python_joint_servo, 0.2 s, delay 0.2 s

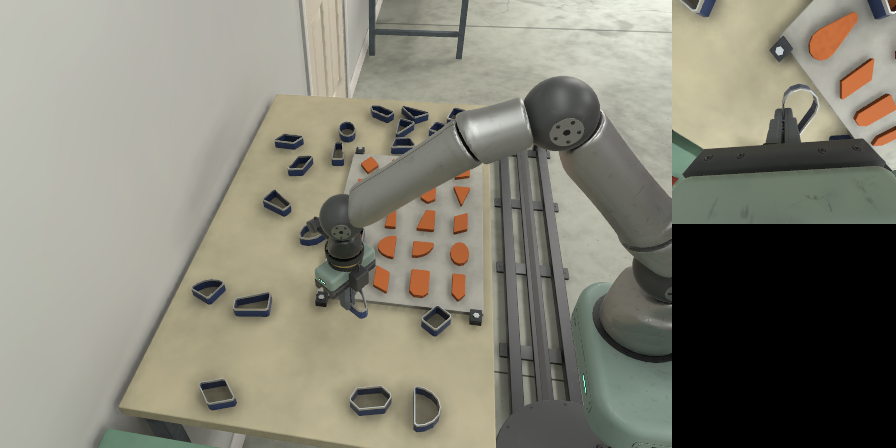R joints -3 35 3 94 -2 51 43, 588 49 79, 0 0 -100, -59 -81 0, 1. Torso joints 508. Base. Camera 449 691 915, 17 -70 -69, -98 -18 -5
arm.servo_j([-0.051, 0.605, 0.053, 1.647, -0.038, 0.894, 0.748])
arm.gripper.move(0.001)
torso.move(0.508)
base.move(0.000, 0.000, 0.000)

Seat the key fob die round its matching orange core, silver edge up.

arm.servo_j([0.017, 0.605, 0.123, 1.650, -0.090, 0.895, 0.459])
arm.gripper.move(0.000)
